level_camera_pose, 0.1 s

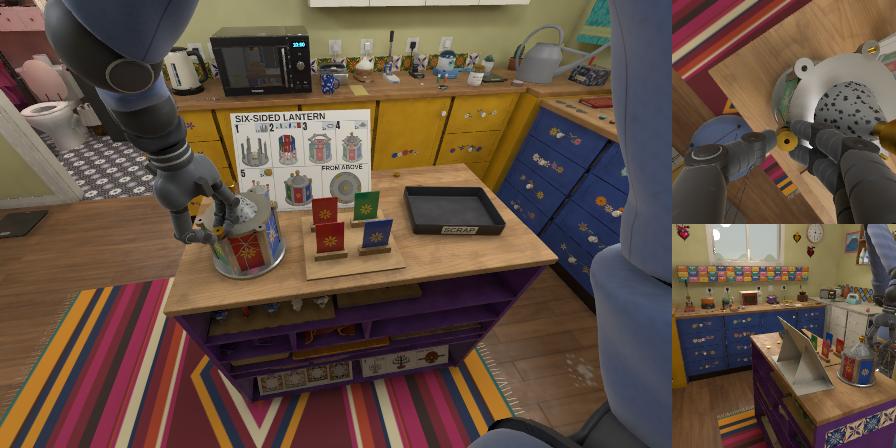R -253 386 394, 2 99 12, 46 -11 88, 12, tips 0 -18 176, 15 17 178, -15 17 177. Camera 554, 0 68 73, 100 0 0
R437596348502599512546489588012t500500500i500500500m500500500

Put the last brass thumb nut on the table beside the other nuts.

R437596349502599511505488599000t500505498i500496499m500498499
